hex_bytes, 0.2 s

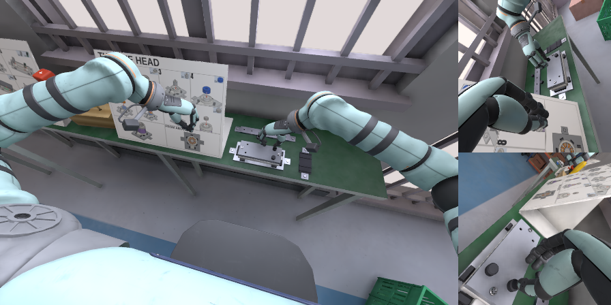R 119 484 301, 0 100 0, -94 0 33, 22, tips 13 22 104, 20 56 105, 6 57 105. L -128 379 296, 0 100 0, -96 0 -28, 0, tips 13 -35 105, 20 -42 105, 6 -42 106. Base. Head 14 52. Camera 1323, -3 87 49, 100 4 0

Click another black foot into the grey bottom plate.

80A7F7850800800800B8D800800800800800800800800800800800800800800800FFF800800800800800800800800800800800800800800
